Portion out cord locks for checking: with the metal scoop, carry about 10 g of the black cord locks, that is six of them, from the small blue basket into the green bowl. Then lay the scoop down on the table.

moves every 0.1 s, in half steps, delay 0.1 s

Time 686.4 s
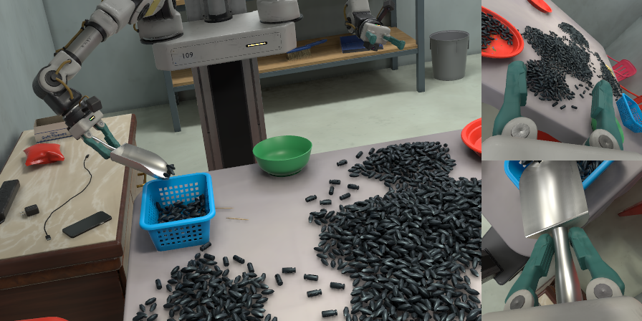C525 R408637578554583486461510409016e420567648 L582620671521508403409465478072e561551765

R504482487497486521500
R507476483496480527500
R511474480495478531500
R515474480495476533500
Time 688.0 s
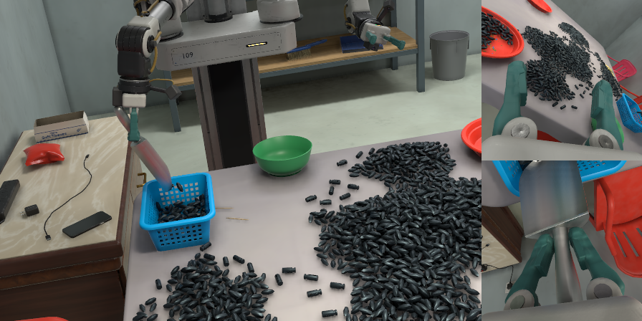C525 R425625567478596485516488402016e450566652 L582620671521508403409465478072e561551765

R545528515490506540500
R543532516490506538500
R543536516489506536500
R539538514489504532500
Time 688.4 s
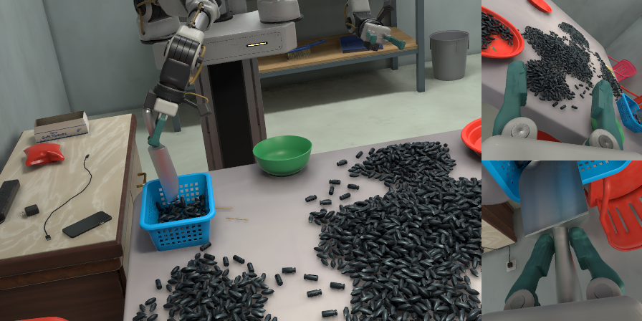C525 R434631570452585480516486402016e464574658 L583620671521508403409464478072e561551765

R530536512493504523500
R522534509496502513500
R513526506498500502500
R509520505501498496500
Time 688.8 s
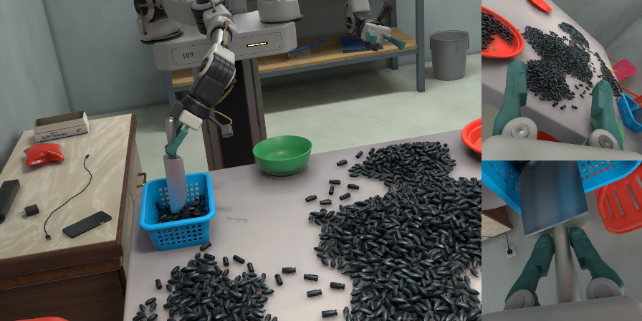C525 R441639572437574477516483403016e468584661 L583620671521508403409464478072e561551765

R505512503504498489500
R500508502506498483500
R490502500508498474500
R481498497509496468500
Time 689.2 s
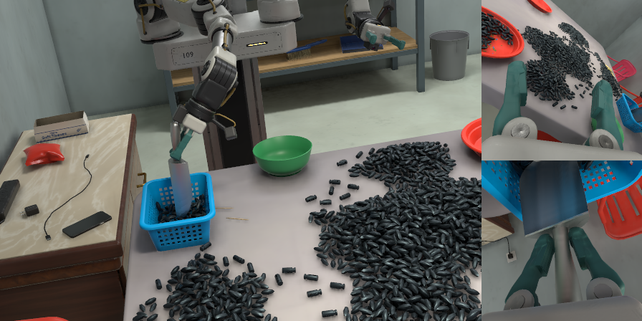C525 R442641573442578477516483403016e468584661 L583620671521508402409464478072e561551765

R468490491510494462500
R460482488510494460500
R452476487510494460500
R448472488512494460500
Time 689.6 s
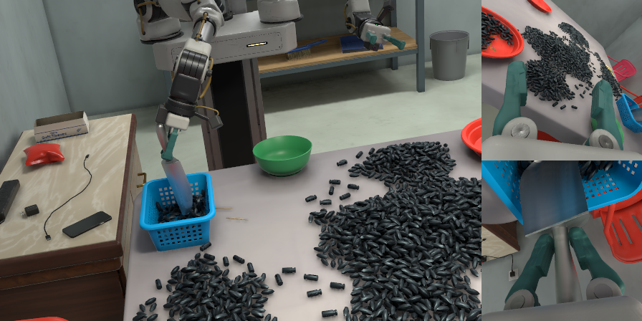C525 R437640571462591481516487402016e462575657 L583620671521508402409464478072e561551765

R449466485512494460500
R449464485510496460500
R450470489508502462500
R455480495507508465500
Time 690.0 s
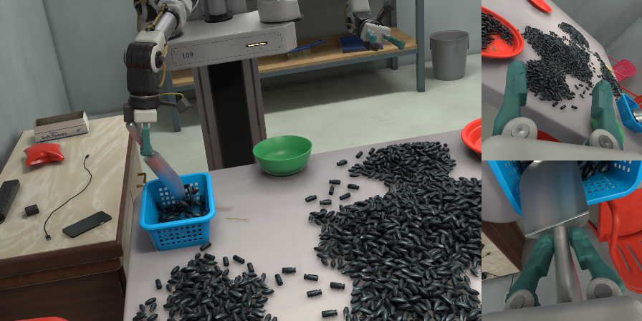C525 R427634568489599489517490402016e446570650 L582620671521508402409465478072e561551765

R460490504507516467500
R465498511505522467500
R468504517505526469500
R470506519505528469500
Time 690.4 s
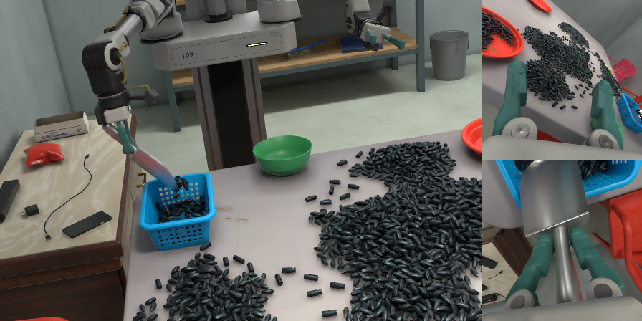C525 R419632568512599493505492400016e432570647 L582620671521508402409465478072e561551765

R473506520506528471500
R475506522505528469500
R477508524505526469500
R481510523506526471500
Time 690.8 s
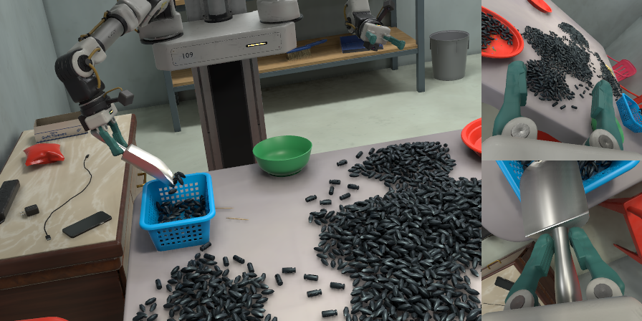C525 R414633571532594492484497401016e426569647 L582620671521508402409465478072e561551765

R483510523506526471500
R485508522506526471500
R489506520505520477500
R492504515504514485500
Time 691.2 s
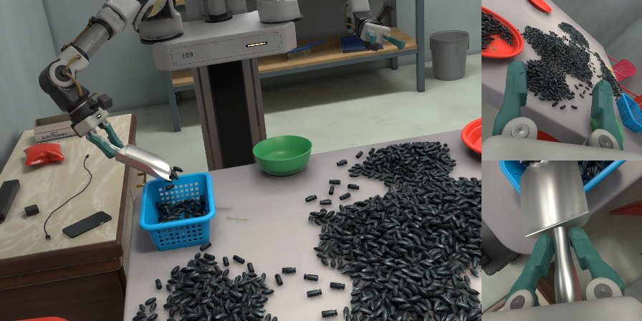C525 R411636576549586488466506406016e421567648 L582620671521508402409465478072e561551765

R497502509
hold
R500498502500500498500
hold
